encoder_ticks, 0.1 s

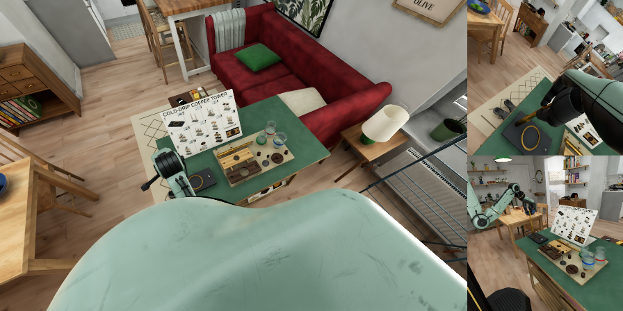R joints 6 -2 129 4 -91 -5, 521 -13 244, 0 0 -100, 100 0 0, 1, tips 22 42 149, 22 71 150, 8 53 87, -13 49 79. Torso joints 839. Camera 83 -40 953, 40 -30 -86, -60 -80 0
2118,2029,3518,2093,1017,1993,1,22,42,149,22,71,150,8,53,87,-13,49,79,839

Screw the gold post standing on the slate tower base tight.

2116,2030,3517,2090,1017,1992,8,19,37,149,21,75,150,8,53,88,-13,49,79,839
